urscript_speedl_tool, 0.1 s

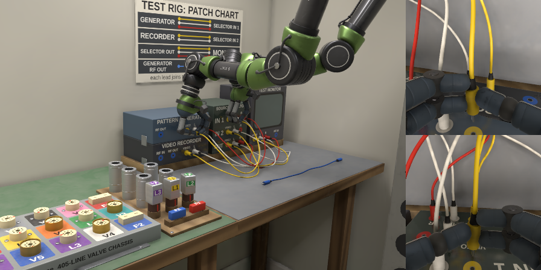R 141 263 1415, -2 100 4, -65 2 -76, 4, tips 0 -11 126, 12 11 129, -12 11 130. L -12 283 1279, 24 94 25, -77 34 -53, 4, tips 0 10 126, 12 -11 129, -12 -11 130. Base. Camera 413, 1 21 98, 100 -3 0

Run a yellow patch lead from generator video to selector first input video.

speedl(in_tool([-0.046, -0.007, 0.000, 0.00, 0.00, 0.04]), a=5) # right
rq_move(255) # right
set_thumb([0.000, 0.000, 0.000]) # right
set_index([0.000, 0.000, 0.000]) # right
set_middle([0.000, 0.000, 0.000]) # right
speedl(in_tool([-0.042, 0.000, -0.004, -0.04, 0.09, -0.03]), a=5) # left
rq_move(255) # left
set_thumb([0.000, 0.000, 0.000]) # left
set_index([0.000, 0.000, 0.000]) # left
set_middle([0.000, 0.000, 0.000]) # left
set_base([0.000, 0.000, 0.00])
